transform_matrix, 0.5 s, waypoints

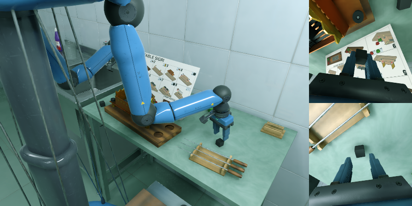R 324 -542 66, 15 -13 -98, 62 78 0, 45. L 541 -8 162, 15 -36 -92, 90 43 -1, 27. Base. Camera -523 -521 704, 81 29 -51, 34 -94 0
right matrix: -0.766 0.624 0.153 0.324 0.612 0.781 -0.126 -0.542 -0.198 -0.003 -0.980 0.066; gripper: 0.045
left matrix: -0.398 0.904 0.155 0.541 0.831 0.427 -0.357 -0.008 -0.389 -0.013 -0.921 0.162; gripper: 0.027
base: 0.000 0.000 0.000

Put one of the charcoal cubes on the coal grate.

right matrix: -0.766 0.624 0.154 0.324 0.612 0.781 -0.126 -0.542 -0.198 -0.002 -0.980 0.066
left matrix: 0.164 0.983 -0.082 0.424 0.906 -0.183 -0.381 -0.099 -0.389 -0.012 -0.921 0.166; gripper: 0.022
